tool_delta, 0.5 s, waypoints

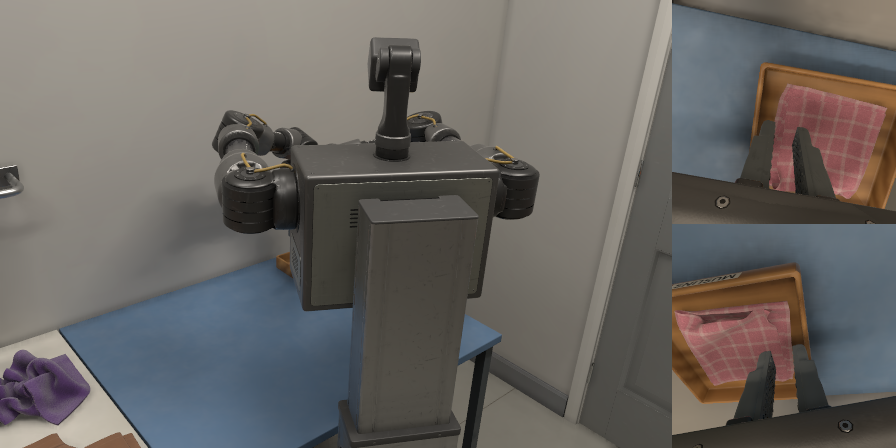R -1 819 1618, -9 96 26, -74 12 -67, 18. L -86 819 1731, -2 98 18, 80 -9 59, 18. Base. Camera 1755, 2 41 91, 100 -4 0

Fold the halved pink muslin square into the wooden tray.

R517532450494507494500 L479431449503497493500 B500500500
